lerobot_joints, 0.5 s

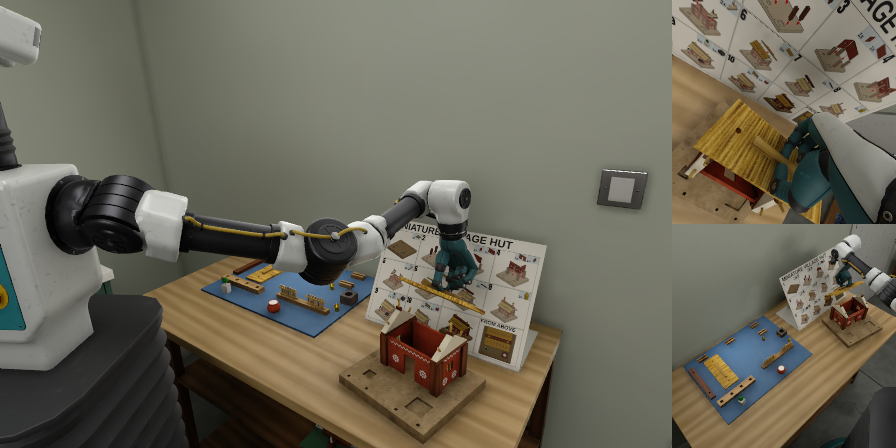R joints 34 64 50 44 -99 0, 289 -717 191, -51 28 -81, 62 -54 -57, 3, tips 18 31 107, 19 54 108, 6 45 63, -10 43 56, -22 42 51. Torso joints 385. Base. Camera -566 -598 665, 93 12 -33, 12 -99 -5
{"j1.pos": 34.0, "j2.pos": 64.0, "j3.pos": 50.4, "j4.pos": 44.1, "j5.pos": -98.7, "j6.pos": 0.5, "grip.pos": 3, "thumb_x.pos": 18.2, "thumb_y.pos": 31.3, "thumb_z.pos": 106.6, "index_x.pos": 19.1, "index_y.pos": 54.3, "index_z.pos": 107.6, "middle_x.pos": 6.4, "middle_y.pos": 44.7, "middle_z.pos": 63.0, "ring_x.pos": -10.1, "ring_y.pos": 42.6, "ring_z.pos": 55.7, "little_x.pos": -22.0, "little_y.pos": 42.3, "little_z.pos": 50.8, "t1.pos": 384.8, "forward.pos": 0.0, "left.pos": 0.0, "turn_left.pos": 0.0}

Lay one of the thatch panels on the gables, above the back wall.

{"j1.pos": 24.1, "j2.pos": 65.0, "j3.pos": 53.7, "j4.pos": 51.3, "j5.pos": -92.2, "j6.pos": 3.5, "grip.pos": 0, "thumb_x.pos": 18.2, "thumb_y.pos": 33.2, "thumb_z.pos": 105.3, "index_x.pos": 20.3, "index_y.pos": 47.8, "index_z.pos": 103.7, "middle_x.pos": 6.4, "middle_y.pos": 44.7, "middle_z.pos": 62.9, "ring_x.pos": -10.2, "ring_y.pos": 42.8, "ring_z.pos": 55.4, "little_x.pos": -21.5, "little_y.pos": 41.8, "little_z.pos": 51.1, "t1.pos": 384.8, "forward.pos": 0.0, "left.pos": 0.0, "turn_left.pos": 0.0}
